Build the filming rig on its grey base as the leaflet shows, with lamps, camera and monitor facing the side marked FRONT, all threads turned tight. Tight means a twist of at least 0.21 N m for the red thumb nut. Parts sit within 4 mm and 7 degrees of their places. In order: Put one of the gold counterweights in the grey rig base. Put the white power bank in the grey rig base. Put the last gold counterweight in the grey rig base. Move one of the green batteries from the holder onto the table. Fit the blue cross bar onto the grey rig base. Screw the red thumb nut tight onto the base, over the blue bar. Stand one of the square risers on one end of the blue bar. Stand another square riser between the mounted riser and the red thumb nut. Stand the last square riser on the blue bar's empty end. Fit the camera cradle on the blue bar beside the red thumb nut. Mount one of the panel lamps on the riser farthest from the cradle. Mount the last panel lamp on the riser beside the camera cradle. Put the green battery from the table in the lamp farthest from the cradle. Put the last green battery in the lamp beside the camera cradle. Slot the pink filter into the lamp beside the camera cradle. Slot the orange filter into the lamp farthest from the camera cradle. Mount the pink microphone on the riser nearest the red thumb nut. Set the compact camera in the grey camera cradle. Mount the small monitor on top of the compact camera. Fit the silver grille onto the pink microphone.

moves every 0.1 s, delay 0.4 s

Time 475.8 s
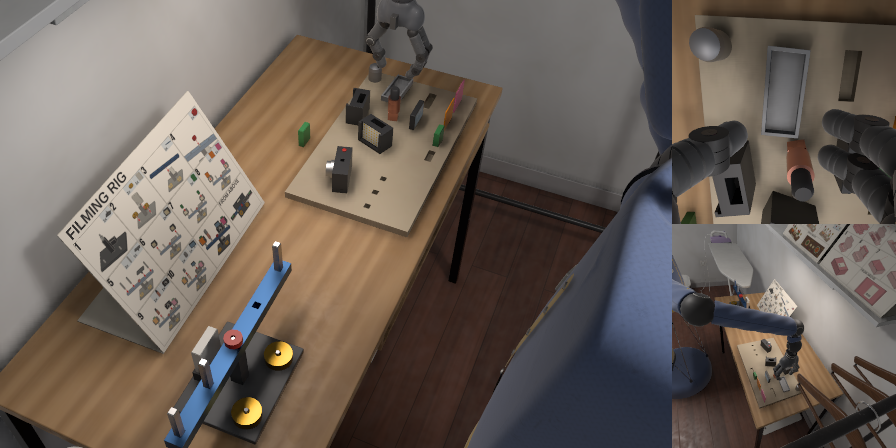C547 R539758623500600499591500458056t500460677i515539678m485539678e620635556

hold
hold
R500503499501502501500
R500508499501504502500
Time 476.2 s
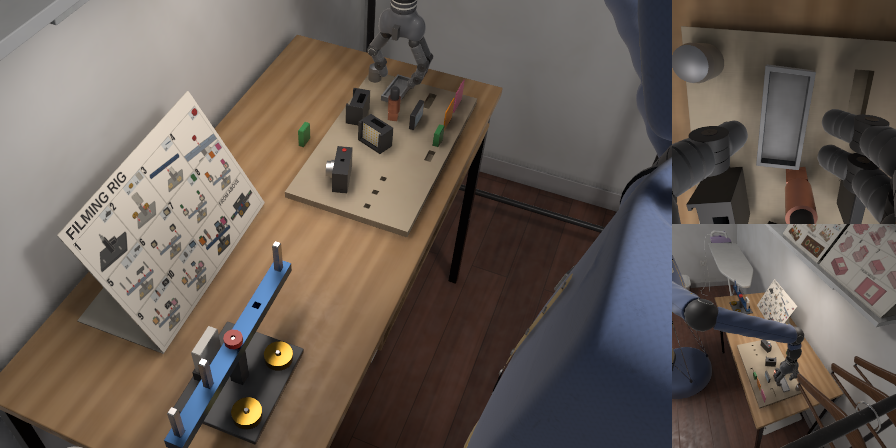C547 R540763624500600500591500459056t500460677i515539678m485539678e619638557

R501514499501504501500e500518502
R500518499501503501500e500523502
R499516498e499522502
R500510498e495513501
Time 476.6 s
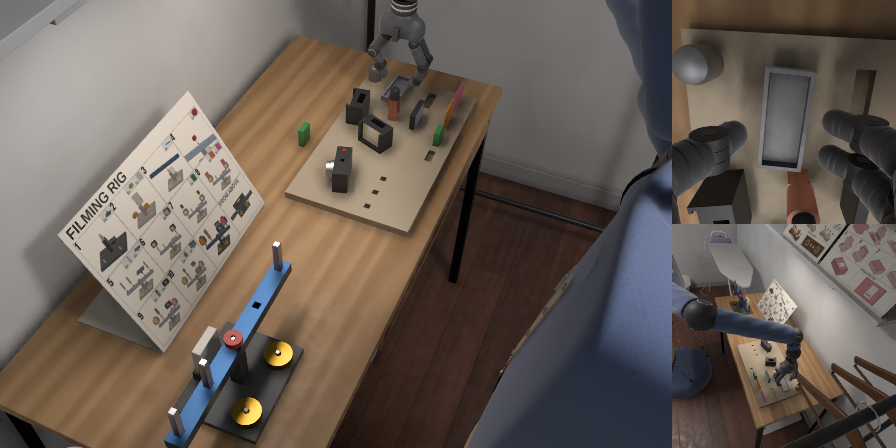C547 R540765624499600500590501456056t500460677i515539678m485539678e620640557

R500503499
hold
hold
Rt500508500i500491500m500492500
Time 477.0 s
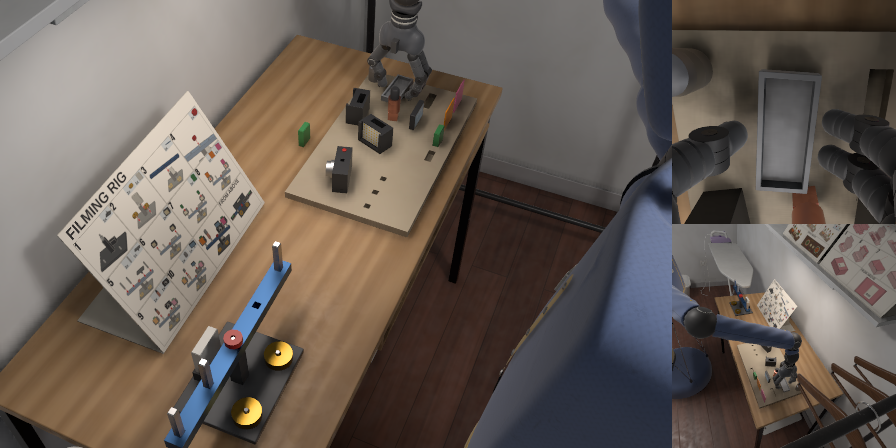C547 R539772624498600501589502454056t500460677i515539678m485539678e621646558

Rt500512500i500487500m500488500
Rt500511500m500488500
Rt500505499i500496499m500496499
Rt500511496i500492497m500492497
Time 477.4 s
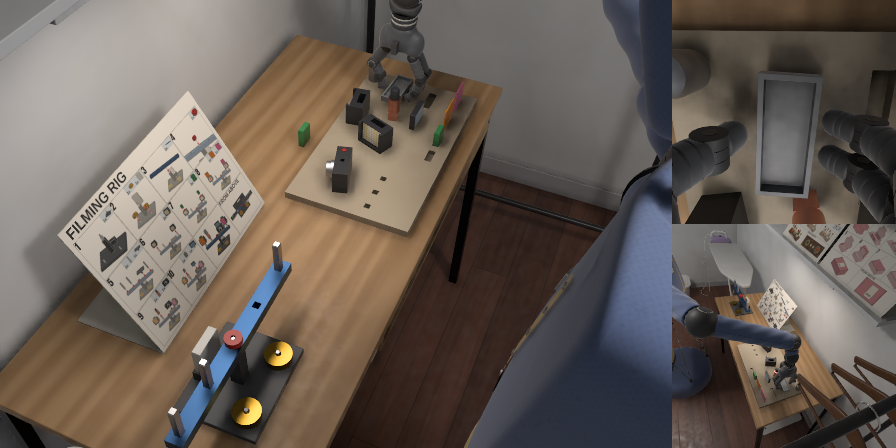C547 R540773624498600501589502454049t500464677i515535678m485535678e621647558

Rt500518493i500486495m500487495
Rt500519493i500485495m500486496
Rt500519494i500484495m500484496
hold
